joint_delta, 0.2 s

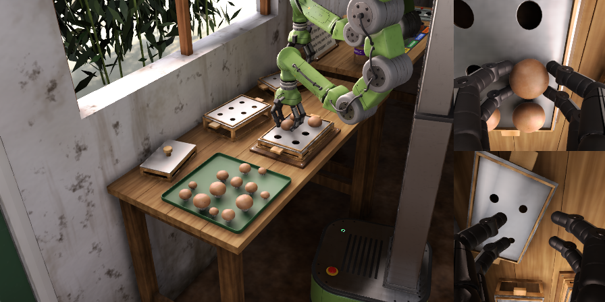R joints 30 -23 81 47 131 133 -64, 428 -398 131, 0 1 -100, -97 26 0, 54, tips 18 -35 146, 18 35 146, -18 34 146, -18 -35 146. L joints -32 -22 43 88 126 140 -38, 364 24 64, 0 0 -100, 96 -27 0, 39, tips 19 28 147, 18 -27 146, -18 -28 146, -18 26 147. Torso joints 745. Base. Camera -37 1559 960, 33 -78 -54, -93 -36 -5

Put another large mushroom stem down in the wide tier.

R500500500500500500500501t500501500i500499500m500500500r500500500 L500501499500501499501511t500505500i500495500m500495500r500507500 B500500500
